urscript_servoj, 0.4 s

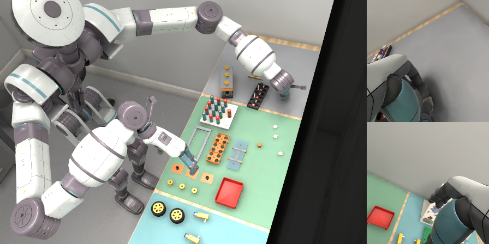R joints 101 48 -66 126 -120 97 -110, 629 -121 408, 0 0 -100, 100 0 0, 119, tips 21 -14 152, 30 130 154, 6 130 155. L joints 88 52 -93 65 60 -90 133, 730 603 9, 2 -5 -100, 41 -91 5, 1, tips 24 -42 134, 27 -74 136, 9 -54 81. Torso joints 514. Base. Camera 1128 -562 1558, -40 42 -82, 83 54 -14
servoj([1.7561, 0.8344, -1.1526, 2.1940, -2.0913, 1.6952, -1.9265]) # right
rq_move(0) # right
set_thumb([0.021, -0.014, 0.152]) # right
set_index([0.030, 0.130, 0.154]) # right
set_middle([0.006, 0.130, 0.155]) # right
servoj([1.5333, 0.8998, -1.6197, 1.1278, 1.0516, -1.5780, 2.3258]) # left
rq_move(252) # left
set_thumb([0.024, -0.042, 0.134]) # left
set_index([0.027, -0.074, 0.136]) # left
set_middle([0.009, -0.054, 0.081]) # left
set_torso([0.514])
set_base([0.000, 0.000, 0.0000])

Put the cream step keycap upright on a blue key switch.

servoj([1.7571, 0.8333, -1.1525, 2.1955, -2.0913, 1.6973, -1.9247]) # right
servoj([1.6182, 1.0635, -1.6475, 1.3552, 1.0010, -1.5539, 2.1573]) # left
rq_move(254) # left
set_thumb([0.025, -0.050, 0.130]) # left
set_index([0.028, -0.066, 0.132]) # left
set_middle([0.009, -0.055, 0.080]) # left
